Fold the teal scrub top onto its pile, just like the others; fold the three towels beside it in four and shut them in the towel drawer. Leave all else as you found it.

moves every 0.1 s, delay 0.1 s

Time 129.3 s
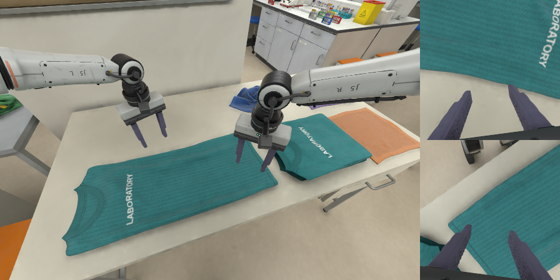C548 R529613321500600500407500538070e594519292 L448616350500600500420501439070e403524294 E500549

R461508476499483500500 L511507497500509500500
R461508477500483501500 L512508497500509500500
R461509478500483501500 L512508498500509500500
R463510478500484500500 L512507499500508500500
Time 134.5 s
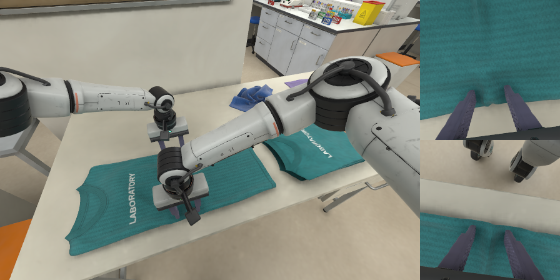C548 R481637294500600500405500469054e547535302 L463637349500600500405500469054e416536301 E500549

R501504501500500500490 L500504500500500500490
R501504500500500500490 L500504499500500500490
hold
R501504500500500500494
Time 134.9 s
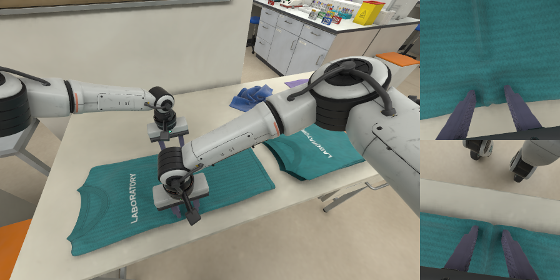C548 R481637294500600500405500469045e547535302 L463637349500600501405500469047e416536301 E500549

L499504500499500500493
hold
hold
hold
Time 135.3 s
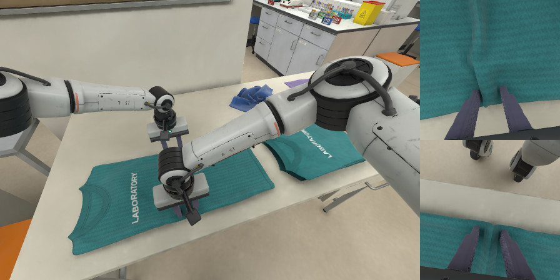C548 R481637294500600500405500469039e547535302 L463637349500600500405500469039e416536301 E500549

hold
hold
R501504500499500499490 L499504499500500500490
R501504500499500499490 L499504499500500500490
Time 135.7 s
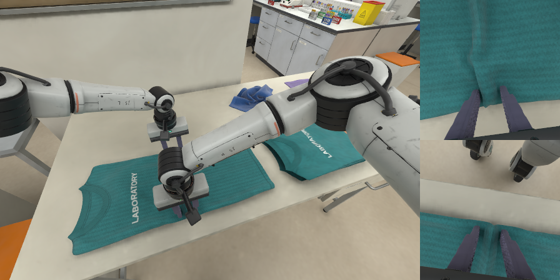C548 R481637294500600500405500469039e547535302 L463637349500600500405500469039e416536301 E500549

R501504500500500500490 L499504500500500500490
R501504500500500500495
L500504499499500500490
L500504499
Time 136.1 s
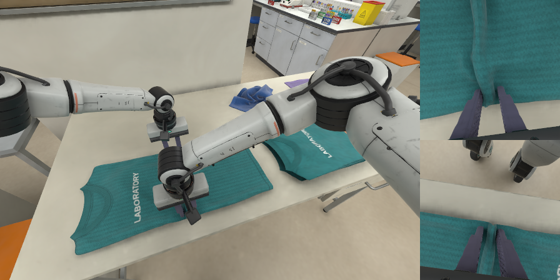C548 R481636294500600500405500469026e547535303 L463637349500600500405500469030e416536301 E500549

hold
hold
L500504499500500500505
hold
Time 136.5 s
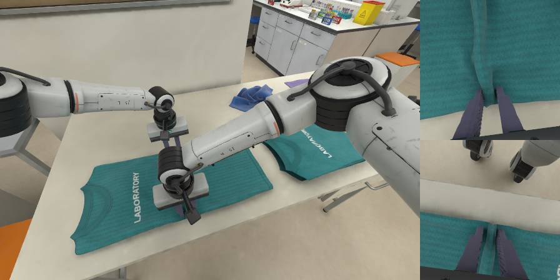C548 R481636294500600500405500469026e547535302 L463637349500600500405500469025e416536301 E500549

hold
hold
hold
hold
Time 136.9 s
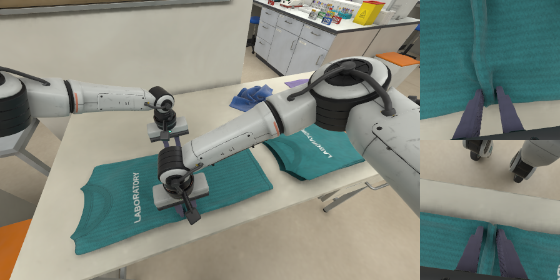C548 R481636294500600500405500469026e547535302 L463637349500600500405500469025e416536301 E500549

hold
R501504500500500500490 L500504499499501500490
R501504500500500500490
R501504501500500500490 L500504499500500500500
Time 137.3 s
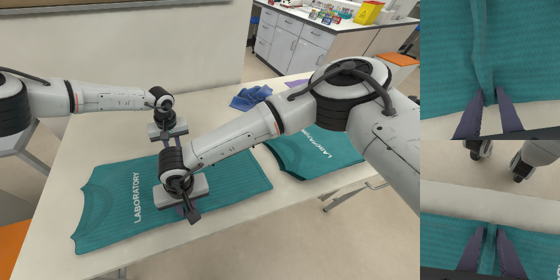C548 R481636294500600500405500469026e547535302 L463637349500600500405500469025e416536301 E500549

hold
hold
R501504500500500499497 L499504499499500500497
hold
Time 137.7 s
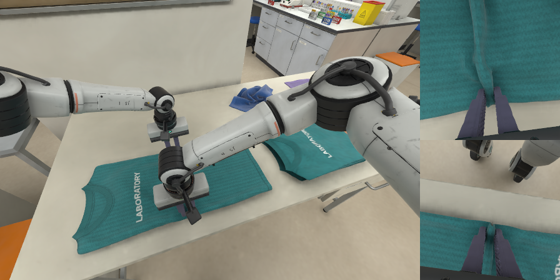C548 R481636294500600500405500469017e548535302 L463636349500600501405500469015e416536301 E500549

R500504500500500500497
hold
R501504500
hold
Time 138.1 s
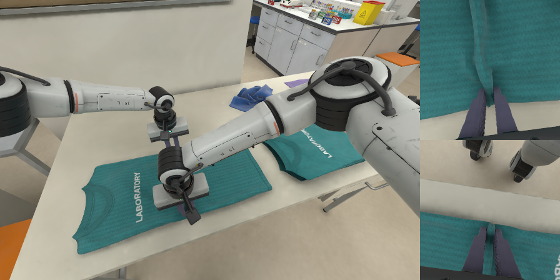C548 R481636294500600500405500469015e547535302 L463636349500600500405500469015e416536301 E500549

hold
R501504500500500500492 L499504499500500500492
R501504500500500500492 L499504499500500500492
R501504500500500499495 L499504499499500500492
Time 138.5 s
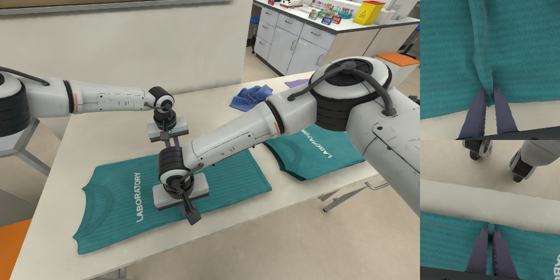C548 R481636294499600500405499469009e548535302 L463636349500600501405500469015e416536301 E500549

R501504500500500499495
hold
L499504499500500500495
L499504499500500500495
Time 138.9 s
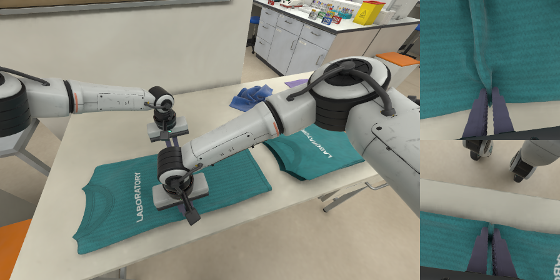C548 R481636294500600500405500469008e547535302 L463636349500600501405501469009e416536300 E500549

L499504499499500500495
hold
hold
hold
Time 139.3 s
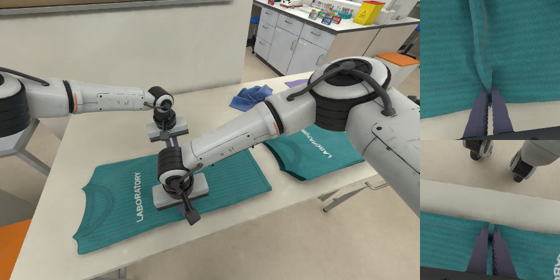C548 R481636294500600500405500469008e547535302 L463636349501600500405501469008e416536300 E500549

hold
hold
hold
hold
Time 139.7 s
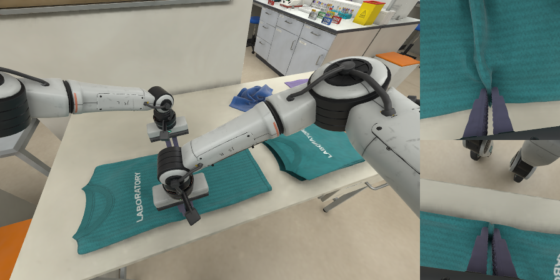C548 R481636294500600500405500469008e547535302 L463636349501600500405501469008e416536300 E500549

hold
hold
hold
hold
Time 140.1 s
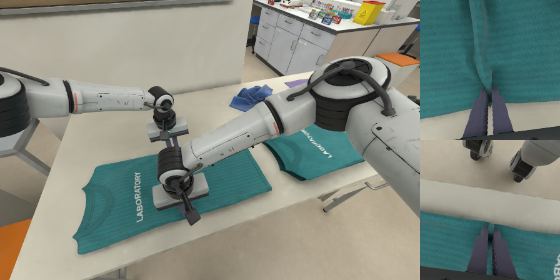C548 R481636294500600500405500469008e547535302 L463636349501600500405501469008e416536300 E500549

R501503500 L499503499
R501502500 L499502499
R501500500 L499499499
R502497500 L499497499
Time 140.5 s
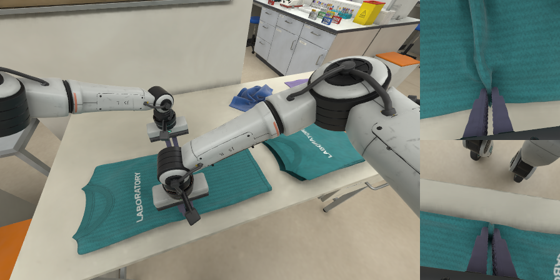C548 R481636294500600500405500469008e547535302 L463636349500600500405501469008e416536300 E500549

R501493500 L499493500
R500490500 L500490500
R500488500 L500488500
R501487499 L500487500
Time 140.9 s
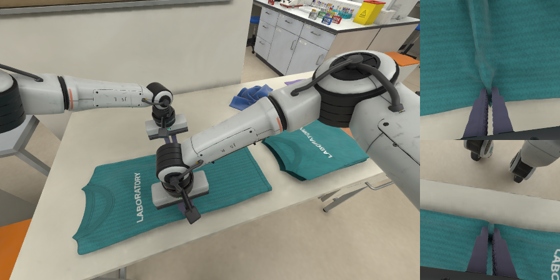C548 R481632293500600500405500469008e548532302 L463632349500600500405500469008e415534300 E500549

R500486500 L500486500
R500484500 L500485500
R500483499 L500483500
R500482499 L500481500
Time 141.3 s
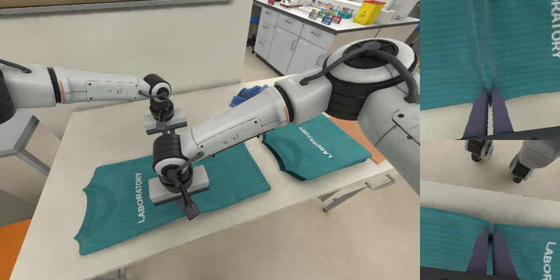C548 R481626293500600500405500469008e549529302 L463626349500600500405500469008e414531299 E500549

R500481499 L500481500
R500480499e502486498 L500480500
R501479500e503485498 L500479499e500486498
R501478499 L500478499
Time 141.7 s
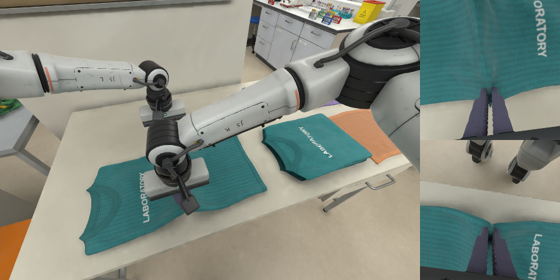C548 R481617293500600500405500469008e551524302 L463617349500600500405500469008e412527298 E500549

R500478499 L500477499
R500478499 L500477500
R500477499 L500476500
R501476499 L501476499
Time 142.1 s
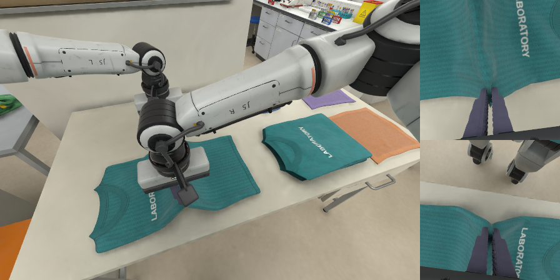C548 R481607292500600500405500469008e553518301 L463607348500600500405500469008e412521297 E500549

R501475499 L501476499
R500475499 L500476499
R500475499 L500475500
R500475500 L500475499
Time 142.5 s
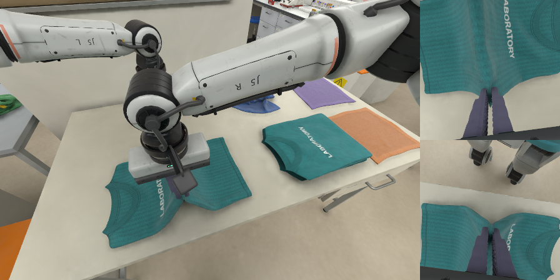C548 R482595292500600500405500469008e555512299 L463595348500600500405500469008e411515295 E500549

R500475499 L500474499
R500475499e503486495 L500474499
R500475499e503486495 L500475499500500501500
R500475499e502488495 L500475499
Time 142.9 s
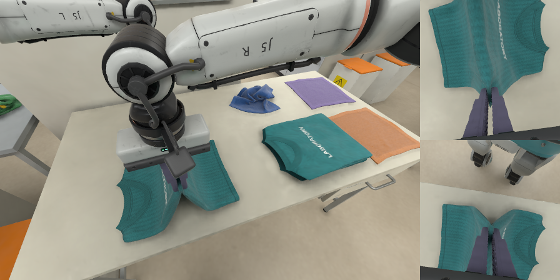C548 R482585292500600500405500469008e556508298 L463585348500600500405500469008e411512294 E500549

R501475500e502489495 L501475499
R500475500 L501476499
R500476499 L501476499
R500477499 L500476499
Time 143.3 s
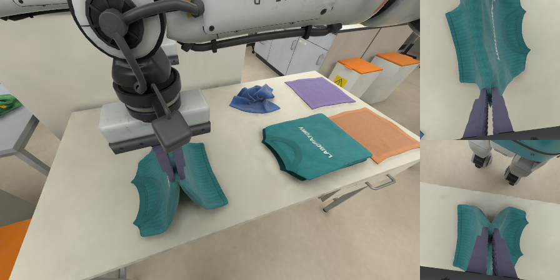C548 R482574291500600500405500469008e557503295 L463574347500600500405500469008e412507293 E500549

R500477499 L500477499e504488496
R501477499 L500478499
R501478499 L501478499
R500479499 L501479499
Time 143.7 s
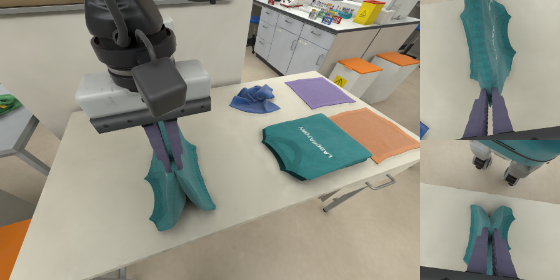C548 R482564291500600500405500469008e557499293 L463564347500600500405500469008e413502291 E500549

R500480499 L500480499
R500481499 L500481499
R500482499 L500481500
R500483500 L500482500
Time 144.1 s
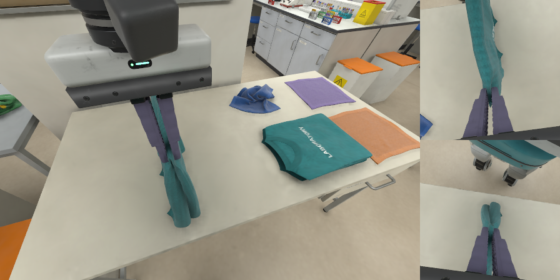C548 R482555291500600500405500469008e557495292 L464555346500600500405500469008e415499290 E500549

R500484500e500491494 L500484499
R500485499 L501485499
R500486499 L501486499
R500487499 L500488499
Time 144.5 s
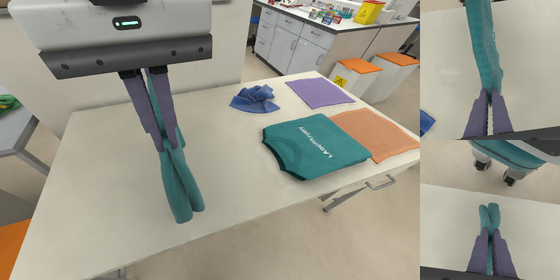C548 R482548290500600500405500469008e556492289 L464548346500600500405500469008e418496289 E500549

R500490500 L500490499
R500491500 L500491500
R500492500 L500492500
R500494500 L500494500
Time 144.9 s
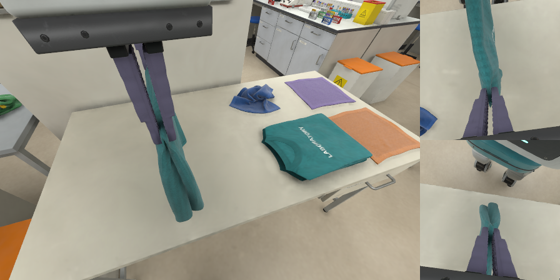C548 R482544290500600500405500469008e556490288 L464544346500600500405500469008e419495289 E500549

R500496500 L500496500
R500497500 L500497500
hold
hold
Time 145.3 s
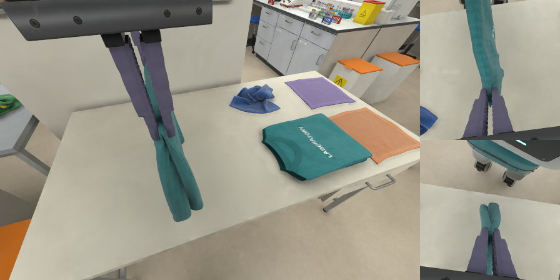C548 R482542290500600500405500469008e556490288 L464542346500600500405500469008e419495289 E500549

hold
hold
hold
hold
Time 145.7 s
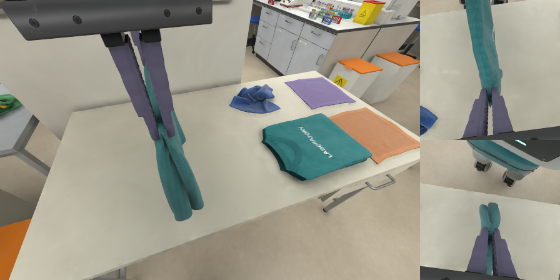C548 R482542290500600500405500469008e556490288 L464542346500600500405500469008e419495289 E500549

hold
hold
hold
hold
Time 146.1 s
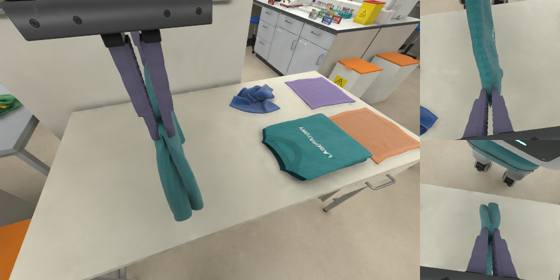C548 R482542290500600500405500469008e556490288 L464542346500600500405500469008e419495289 E500549

hold
hold
B500500498
B500500493
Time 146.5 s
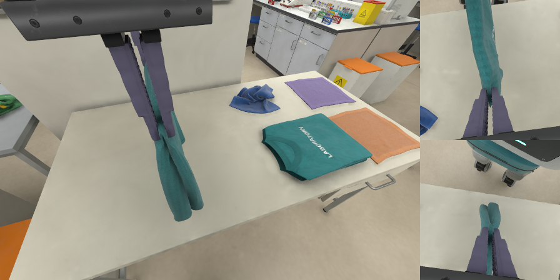C548 R482542290500600500405500469008e556490288 L464542346500600500405500469008e420495289 E500549

B500500486
B500500478
R501500500 L501500500 B500500470
B500500463
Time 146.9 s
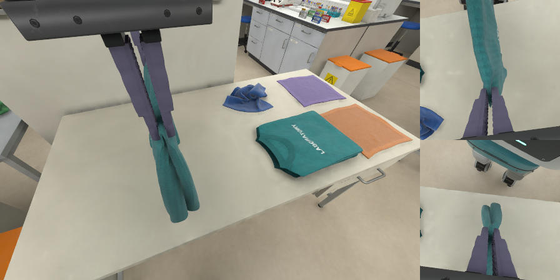C548 R482542290500600500405500469008e556490288 L464542346500600500405500469008e420495289 E500549

L501500500 B500500457
L501500500 B500500450
B500500444
L501499500500501500500 B500500439
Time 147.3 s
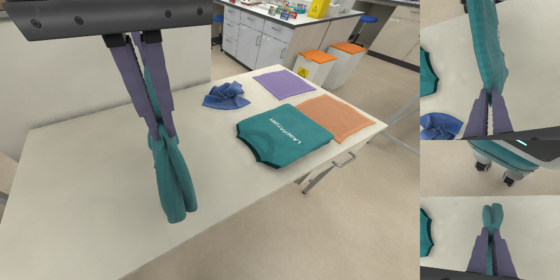C548 R482542290500600500405500469008e554490289 L464542346500600500405500469008e418495287 E500549

R501500500 L501499500 B500500434
B500500429
B500500426
B500500423
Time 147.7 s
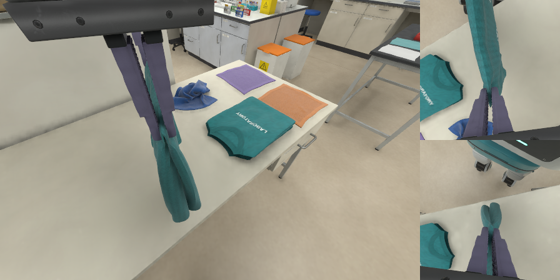C548 R482543290500600500405500469008e556490288 L464542346500600500405499470008e420495289 E500549

L500500500 B500500420
B500500418
B500500417
B500500417
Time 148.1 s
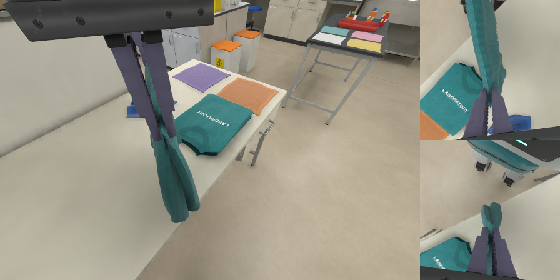C548 R482543290500600500405500469008e554490290 L464542346500600500405499469008e418495286 E500549

B500500418
B500500419
B500500420
B500500423
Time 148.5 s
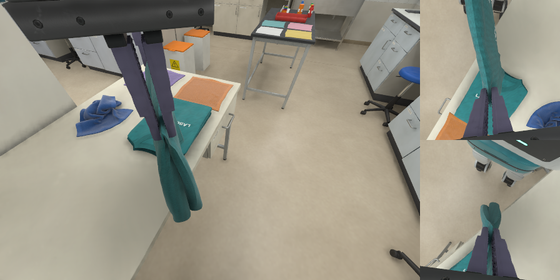C548 R482543290500600500405500469008e556490288 L464542346500600500405499469008e420495289 E500549

B500500426
R500499499 B500500430
B500500435
B500500440
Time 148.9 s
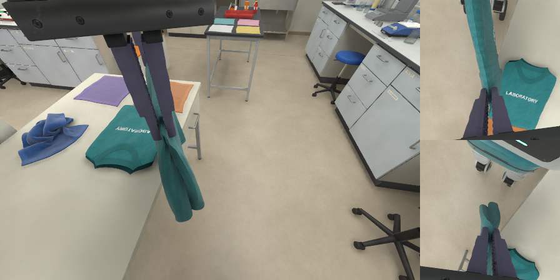C548 R482542290500600500405500469008e554490289 L464542346499600500405499469007e418495287 E500549

B500500445
B500500451
B500500457
B500500464
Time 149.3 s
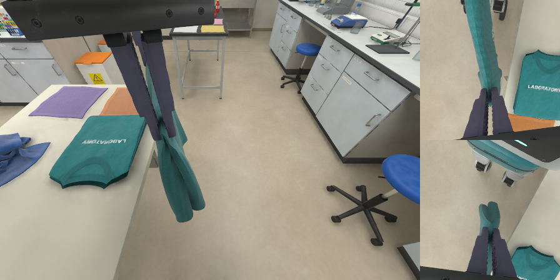C548 R482542290500600500405500469008e555490289 L464542346499600500405499469007e419495288 E500549

R499500500 B500500471
L499500500 B500500479
B500500486
L498500499
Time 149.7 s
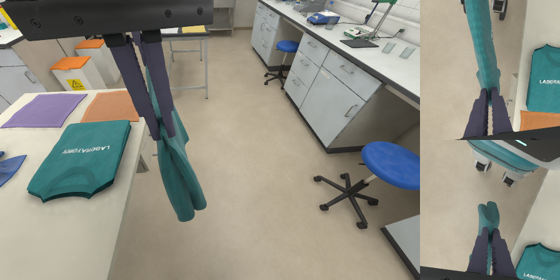C548 R482542290500600500405500469008e555490288 L464542346500600500405500469007e419495289 E500549

B503500499
L499499500 B509500500
B518500500
B526500500
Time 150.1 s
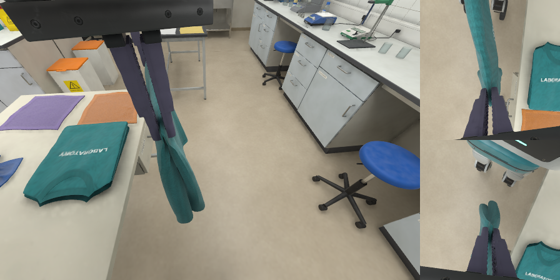C548 R482542290500600500405500469008e556490287 L464542346500600500405500469007e419495288 E500549

B533500500
B540500500
B546500500
B552500500
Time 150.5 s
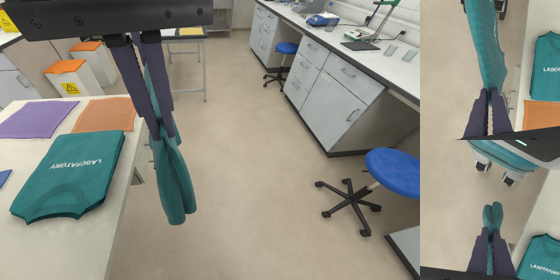C548 R482542290500600500405500469008e556490286 L464542346500600500405500469007e420495287 E500549

B557500499
B561500499
B565500500
B568500500
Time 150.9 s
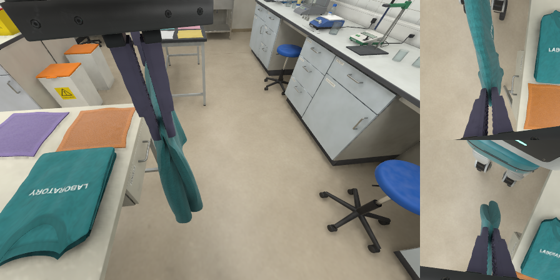C548 R482542290500600500405500469008e556490284 L464542346500600500405500469007e419495285 E500549

B569500500
B570500500
B570500500
B570500499
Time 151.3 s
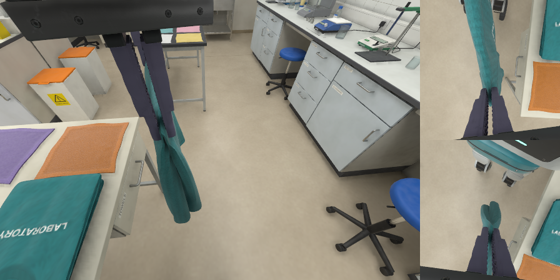C548 R482542290500600500405500469008e556490284 L464542346500600500405500469007e419495285 E500549

B568500499
B565500500
B561500500
B557500500
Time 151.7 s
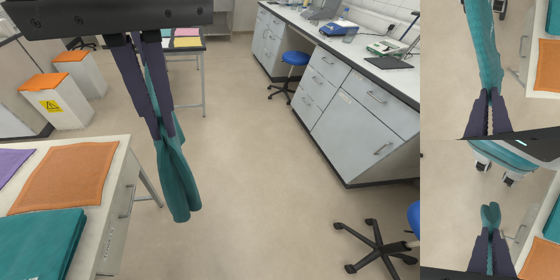C548 R482542290500600500405500469008e556490284 L464542346500600500405500469007e420495285 E500549

B552500500
B546500500
B540500500
B533500500
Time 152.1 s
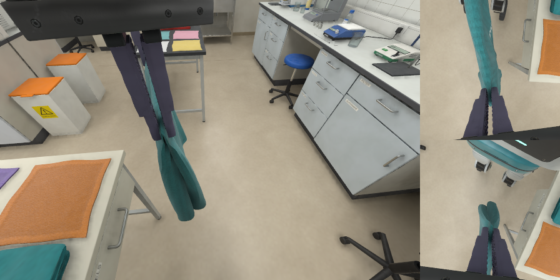C548 R482542290500600500405500469008e556490285 L464542346500600500405500469007e420495286 E500549

B526500500
B518500500
B510500500
B503500501
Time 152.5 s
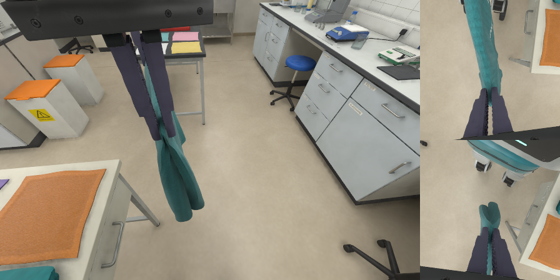C548 R482542290500600500405500469008e556490287 L464542346500600500405500469007e420495288 E500549

B501500505
B501500512
B503500521
R499500501 B504500529
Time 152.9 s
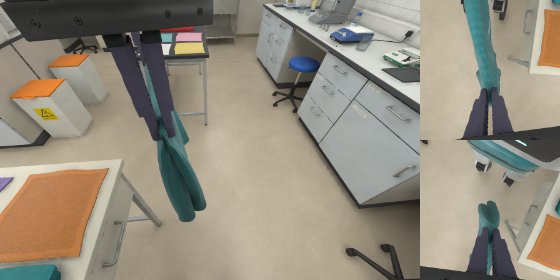C548 R482542290500600500405500469008e556490288 L464542346500600500405500469007e419495289 E500549

R499500500500500500500 L499500500 B505500536
L499500499 B506500542
B506500549
R499500500 L499500500500499500500 B507500555
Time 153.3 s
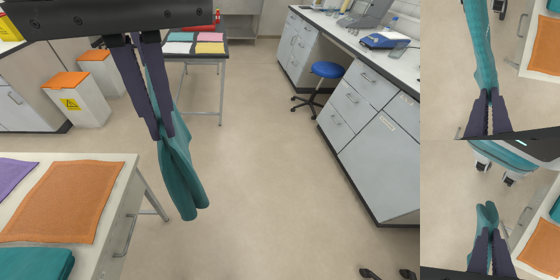C548 R482542290500600500405500469008e556490288 L464542346500600500405500469007e419495289 E500549

B508501560
B509501565
B509501570
B509500574
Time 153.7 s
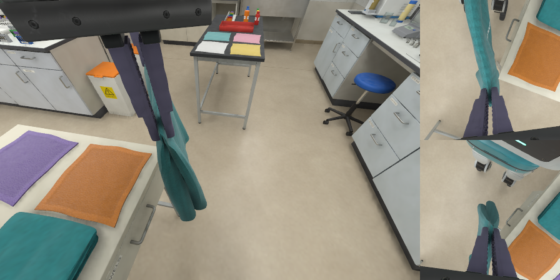C548 R482543290500600500405500469008e558490286 L463542346500600500405500469007e421495290 E500549

R500499499500499500500 B510500577
B510501579
B510501581
R499500500 B510501582
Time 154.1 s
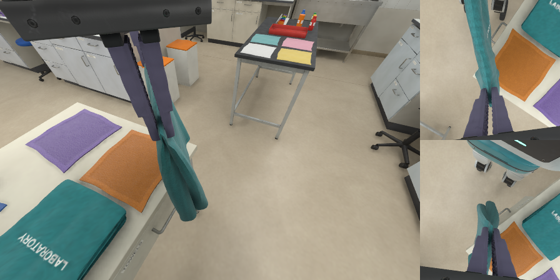C548 R482542290500600500405500469008e558490285 L463542346500600500405500469007e421495290 E500549

L499499499 B511501583
B511501582
B511501581
B510501579
